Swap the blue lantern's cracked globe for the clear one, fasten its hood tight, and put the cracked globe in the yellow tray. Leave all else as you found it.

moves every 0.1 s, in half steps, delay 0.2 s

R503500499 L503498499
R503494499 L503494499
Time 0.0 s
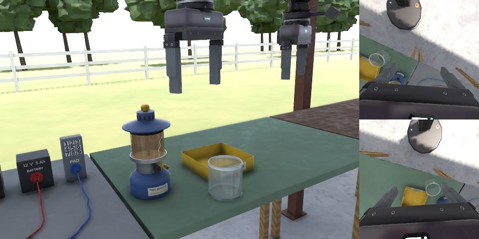C514 R576523447500600500437500423110e649455466 L507518381500600500437500423110e542453314

R503482499e497482501 L503482499e498482503
R503464499e497464501 L503464499e496464503
R503452499e498454499 L503452499e500454504
R504446497e497454496 L504446497e504452509
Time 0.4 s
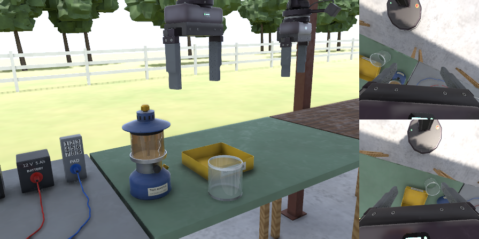C514 R575520447500600500437500423110e649454466 L506515381500600500437500423110e542452314

R503452499e497456498 L503450499e501456507
R503458499e496458500 L503456499e497458505
R503458499e496460500 L503460499e498458503
R503462499e496462503 L503464499e496460503
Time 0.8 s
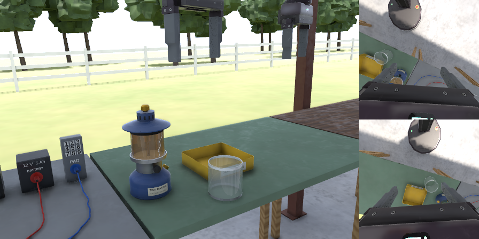C514 R576510446500600500437499422110e650444465 L507506381500600500437500423110e543442314

R503478499e496468507 L503476499e491470500
hold
hold
hold
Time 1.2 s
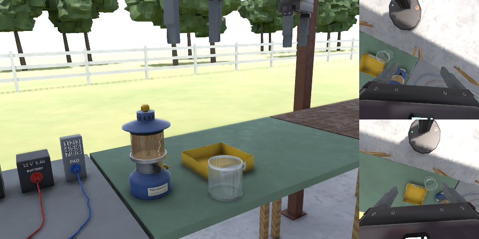C514 R576503446500600500437500423110e649435466 L507498381500600500437500423110e542433314

hold
hold
B502502500
B508508500
B518518500
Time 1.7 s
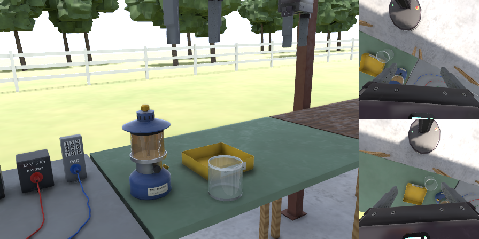C514 R575503447500600500437500423110e649435466 L506498381500600500437500423110e542433314

B528528500
B535535501
B540540501
B542543501
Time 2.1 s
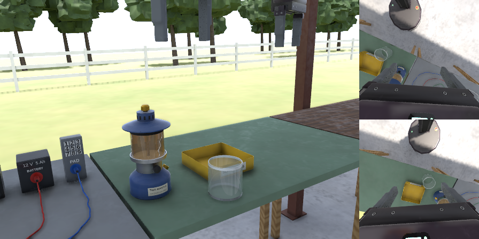C514 R568503446499600499437499423110e639435465 L499498381499600500436499423110e531433313

B542542500
B538538500
B533533500
B526526500
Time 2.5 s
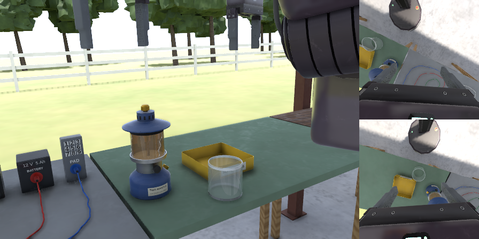C514 R538503443500600500437500422110e613435463 L470499377500600500437500422110e506433310

B517517500
B507507500
hold
hold
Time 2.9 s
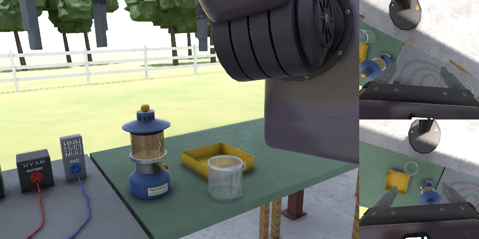C514 R522503441500600500437500422110e598435461 L453499375500600500437500422110e490433308

R498506503500500500460 B500501500
R476516510500500500460e474494493
R451528518500500500460e466498495
R441536524500498500500 L490504497
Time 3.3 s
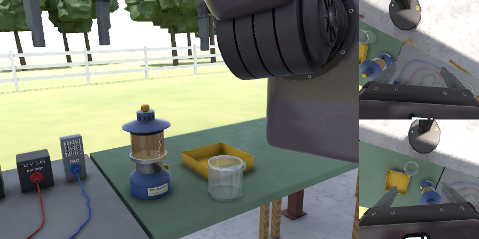C514 R524503441499600500437499422110e596435461 L456498376499600500437500423110e489433308

R437546531500498500460
R434550536502498501460
R432552540501498503469
R427552540e426520497
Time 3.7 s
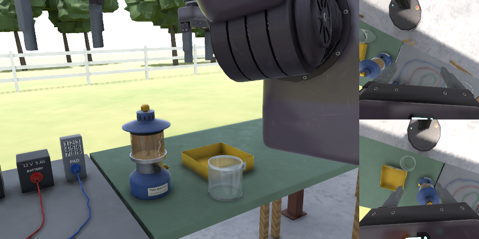C514 R512510446500600499437500422083e586436461 L453499375500600500437500422110e489433308

R426554539
R423554539502498501500
R423554539
R426552539501498503500e419558501
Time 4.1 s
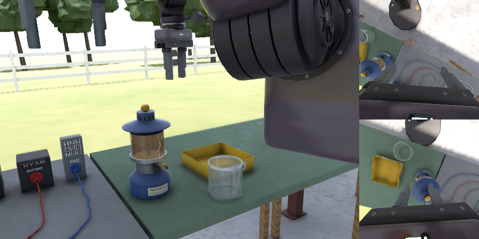C514 R494523456500600500438500421045e570441461 L454498375500600500437500423110e489433308

R435546535
R447540530
R463526521
R478516511500498500500
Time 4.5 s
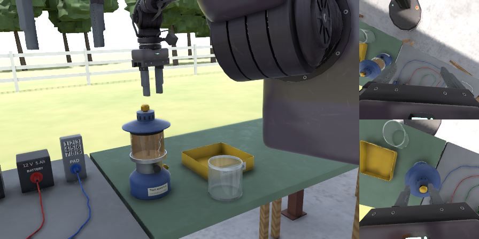C514 R477535464500600500439500421045e553451460 L453499375500600500437500423110e489433308

hold
R502500501
hold
hold
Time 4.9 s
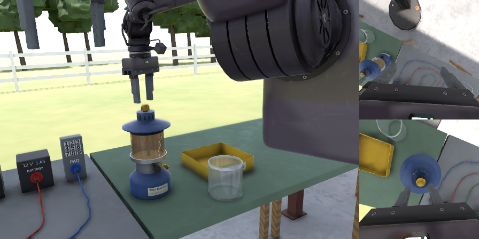C514 R471539467500600500440500420045e547456457 L453498375500600500437500423110e489433307

hold
hold
R506498501
hold
hold
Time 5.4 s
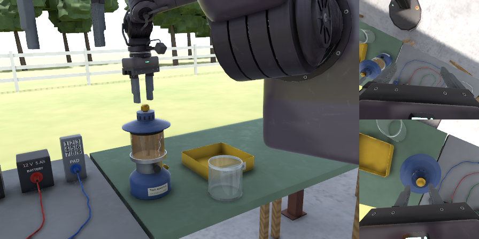C514 R471539467500600500440500420045e547456457 L453498375500600500437500423110e489433308

hold
R505502498500504500500
R507504495500508500500
R508510491499512502500
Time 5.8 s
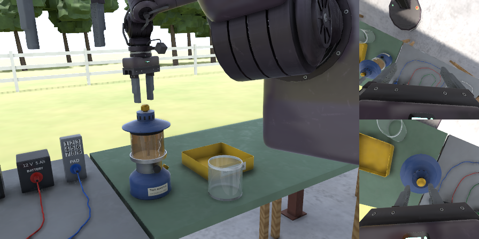C514 R471539467500600500440500420045e547456458 L453498375500600500437500423110e489433308

R508516491499516502500
R508520491500516500500
R507524492500512500500
R505524496500508500500
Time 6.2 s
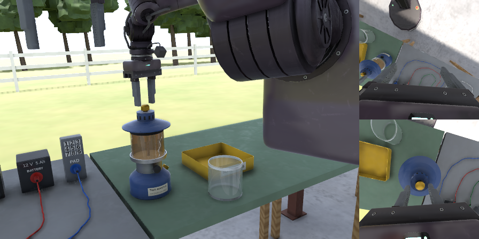C514 R472542466500600500432499427045e548457460 L453498375500600500437500423110e489433308

R504522497
R504514500e493518508
R504510500e495518509
R504512500500500500468
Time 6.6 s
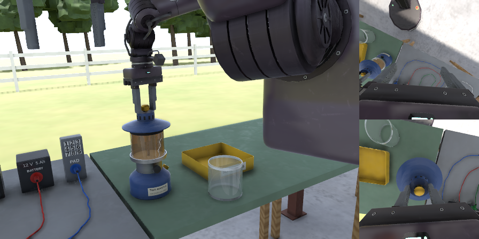C514 R472546465500600500428500430045e547460461 L453498375500600500437500423110e489433308

hold
hold
hold
hold
